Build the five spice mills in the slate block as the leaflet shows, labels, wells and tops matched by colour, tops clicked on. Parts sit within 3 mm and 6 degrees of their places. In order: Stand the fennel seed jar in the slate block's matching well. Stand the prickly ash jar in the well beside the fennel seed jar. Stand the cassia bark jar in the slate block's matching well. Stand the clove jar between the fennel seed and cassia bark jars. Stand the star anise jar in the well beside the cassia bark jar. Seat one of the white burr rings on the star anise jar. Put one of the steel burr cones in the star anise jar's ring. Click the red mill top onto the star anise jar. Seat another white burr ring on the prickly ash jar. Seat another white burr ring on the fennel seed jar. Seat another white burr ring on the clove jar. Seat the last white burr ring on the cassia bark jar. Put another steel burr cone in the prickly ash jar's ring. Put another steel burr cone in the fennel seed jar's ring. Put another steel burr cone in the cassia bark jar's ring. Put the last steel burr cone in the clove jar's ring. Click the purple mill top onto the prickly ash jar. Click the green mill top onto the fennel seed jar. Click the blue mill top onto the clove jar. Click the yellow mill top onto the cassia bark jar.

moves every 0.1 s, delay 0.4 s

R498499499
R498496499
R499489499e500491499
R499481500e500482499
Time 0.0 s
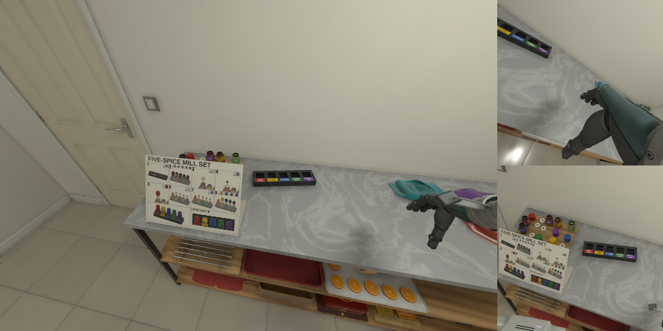C538 R623601317500600501529499596096t515488623i521606624m504606625r487607622l472604602e629569212 E518538

R498475500e500477499
R498474499e500477500
R498476499e500478499
R499481499e500478498
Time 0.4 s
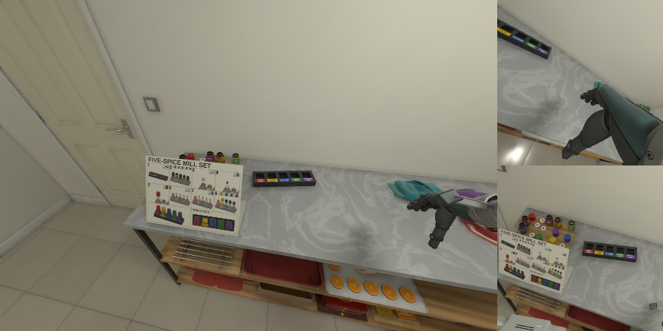C538 R623600316500600501529499596096t515488623i521606624m504606625r487607622l472604602e629569212 E518538

R499489500e500483498
Re500493498
R498500499
hold
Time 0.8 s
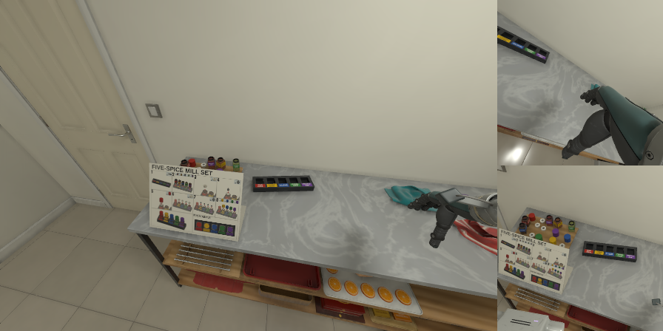C538 R623601316500600501529499596096t515488623i521606624m504606625r487607622l472604602e629570213 E518538

hold
hold
B500500502
B502500508
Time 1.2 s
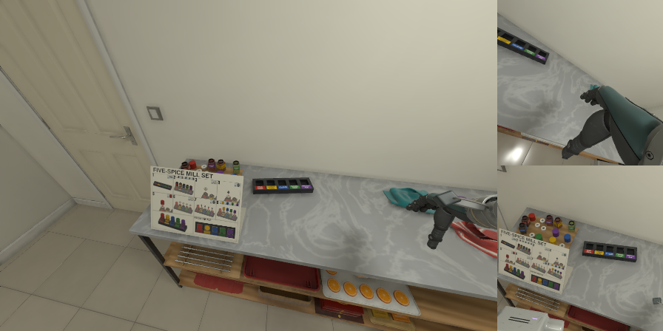C538 R623601316500600501529499596096t515488623i521606624m504606625r487607622l472604602e629569212 E518538

B504500516
B506500524
B507501531
B509501539
B511501546
B513500553
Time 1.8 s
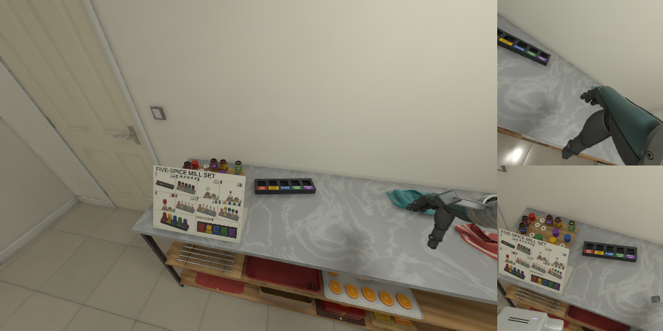C538 R623601317500600501529499596096t515488623i521606624m504606625r487607622l472604602e629569215 E518538

B514501558
B515501564
B516502569
B517502573
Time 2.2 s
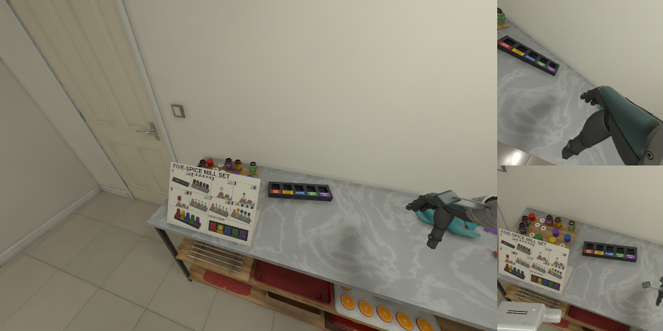C538 R623601317500600501529499596096t515488623i521606624m504606625r487607622l472604602e629569213 E518538

B518502576
B518502580
B519502582
B519502584
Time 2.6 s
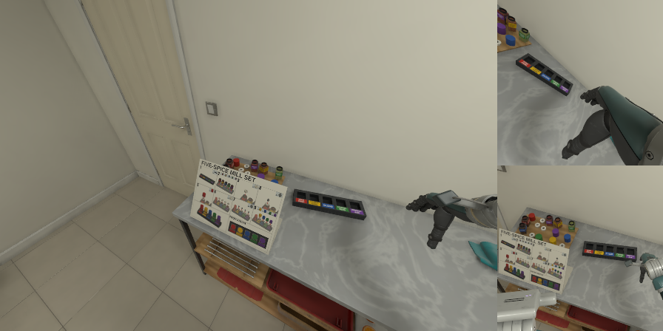C538 R623601317500600501529499596096t515488623i521606624m504606625r487607622l472604602e628569213 E518538

B520502584
B520502585
B520502583
B519502582
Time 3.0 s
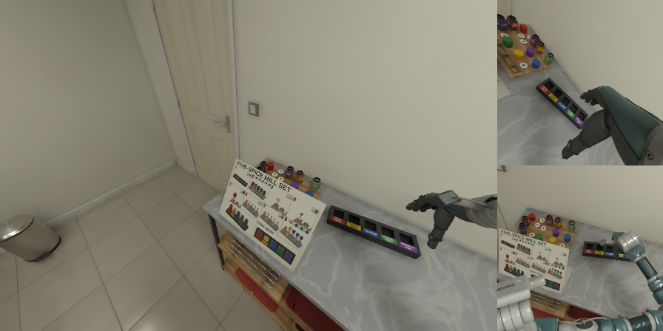C538 R623601317500600501529499596096t515488623i521606624m504606625r487607622l472604602e629569218 E518538

B518502580
B517502577
B517502573
B516501569
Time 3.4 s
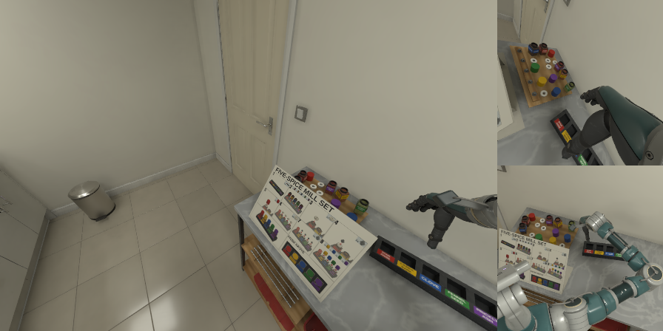C538 R623601316500600501529499596096t515488623i521606624m504606625r487607622l472604602e628569212 E518538

B515501564
B514501558
B512501552
B510501546
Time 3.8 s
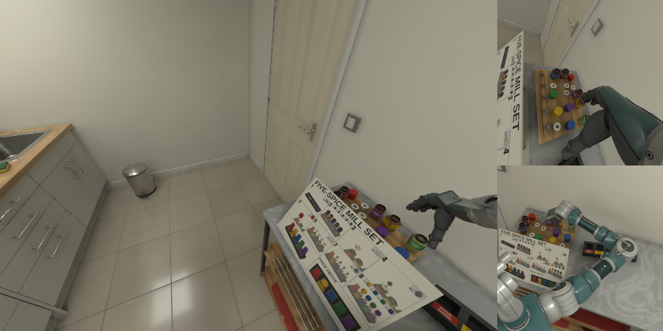C538 R623601316500600501529499596096t515488623i521606624m504606625r487607622l472604602e629569216 E518538

B509501539
B508500531
B506500524
B503500516
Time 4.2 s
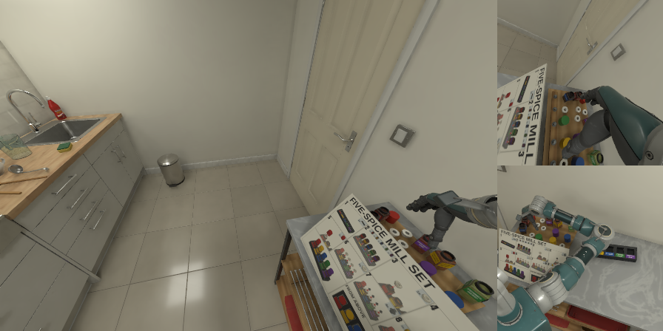C538 R623601316500600501529499596096t515488623i521606624m504606625r487607622l472604602e629569214 E518538

B501500508
hold
hold
hold
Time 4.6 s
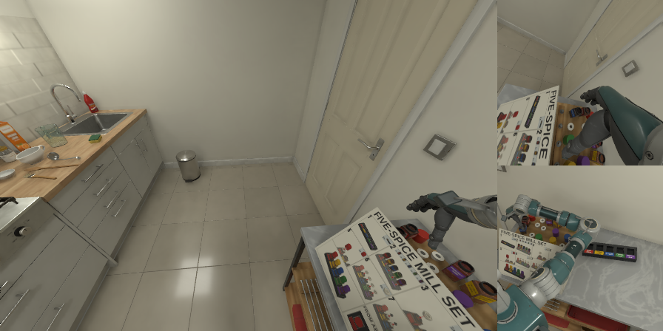C538 R623601316500600501529499596096t515488623i521606624m504606625r487607622l472604602e628569212 E518538

hold
E498500
E484501
E460503
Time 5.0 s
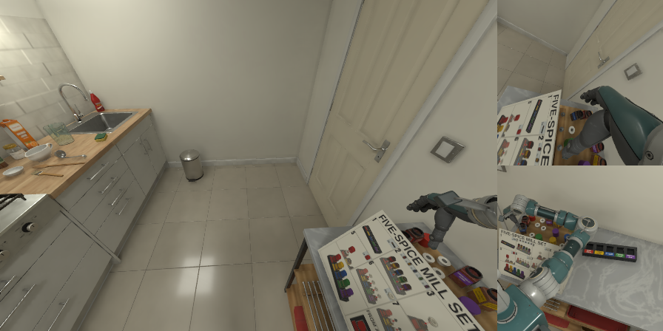C538 R623601316500600501529499596096t515488623i521606624m504606625r487607622l472604602e629569212 E518538

E429505
E399508
E373510
E353511
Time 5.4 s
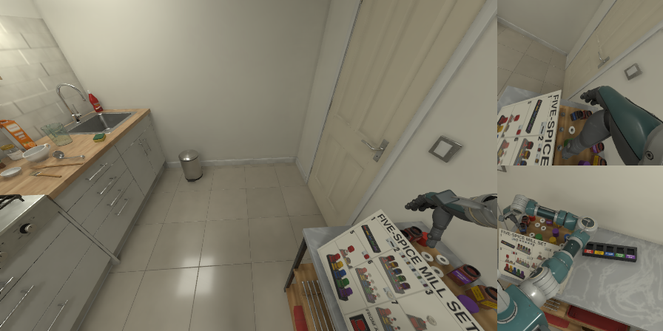C538 R618601323500600501524499597096t515488623i521606624m504606625r487607622l472604602e629569219 E515538

E342512
E339512
E345512
E360510
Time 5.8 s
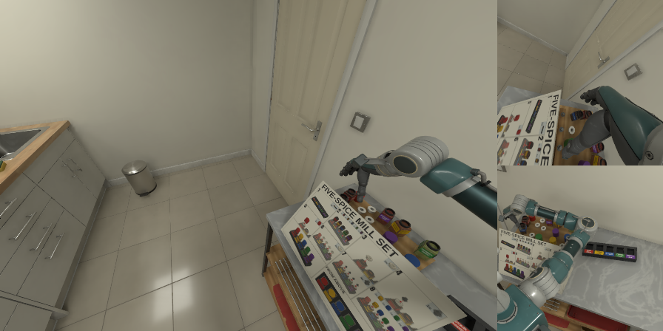C540 R571600360499600501483499599096t515488623i521606624m504606625r487607622l472604602e622568269 E492540

R500499498 E383509
E412506
E445504
hold
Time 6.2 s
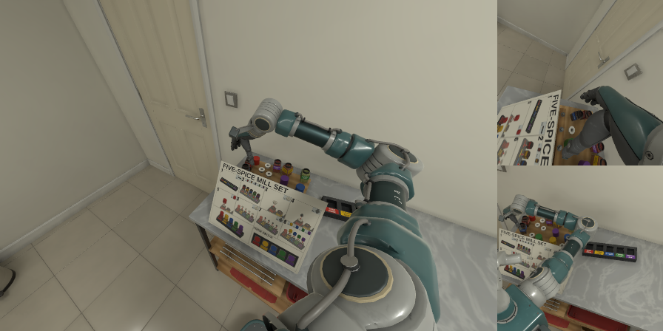C543 R463599369499600500420499560096t515488623i521606624m504606625r487607622l472604602e562567338 E448543

hold
hold
hold
hold
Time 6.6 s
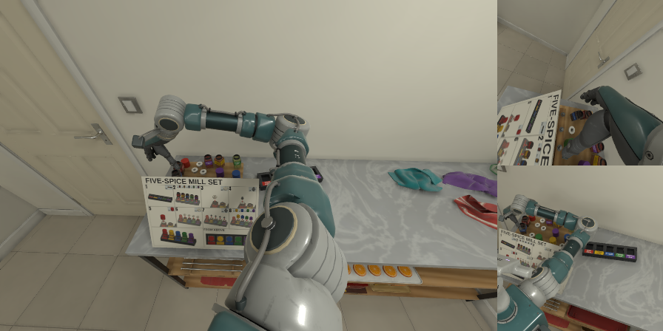C544 R422599350499600500406499533096t515488623i521606624m504606625r487607622l472604602e526567351 E431545

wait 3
Ri501500500m501500500r500484501l500495502
Ri502500500r500456492l502471507
Ri502500500m502500500r502439465l506443491
Rr503455448l507443463
Rl504470455
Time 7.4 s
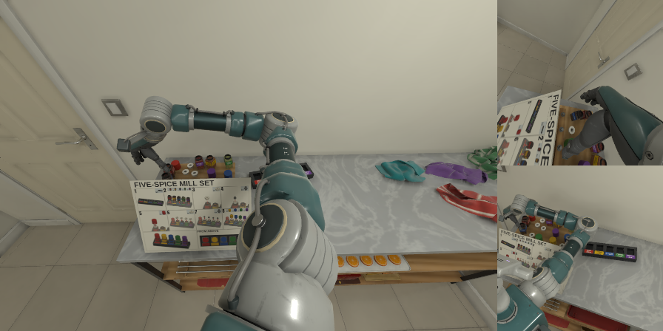C544 R421599349499600500405499532096t515488623i521606624m504606625r487602622l472603603e525567351 E430545

Rl500494469
Rl500500491
R501500499t500501500i500495501m500498500r500501496l501501496
R506503505500503500500t500507501i500490501m500493500
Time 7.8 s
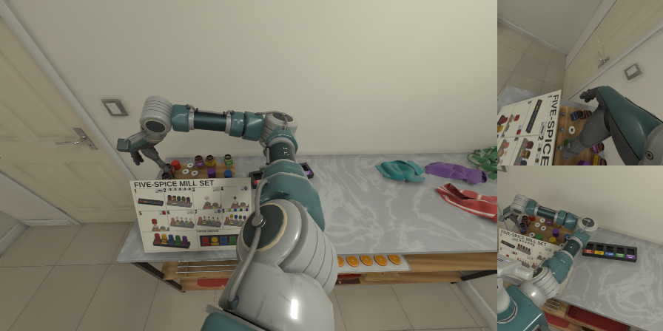C544 R421599349499600500405499532096t515488623i523605624m506606625r490540578l479539580e525567351 E430545

R513508514500506500500t500511501i500486501m500488500
R520513524500508500500t500515501i501488500m500488500
R526517532500511500500t500512500i501489500m500488500
R529520536500513500500t500512500i500496500m500488500
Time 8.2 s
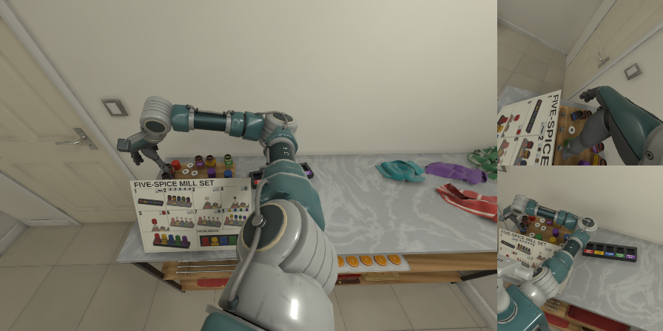C544 R422599350499600500406499534096t515490624i523599625m506603625r490540567l479539560e526566351 E430545

R530522538501513500500t500506500i500496500m500495500
R530523539501513500500t500504500i500497500m500495500
R530523539500513500500t500508500i500495500r500500499l500500499
R530523538500514500500t500501500i500499500m500499500l500499500
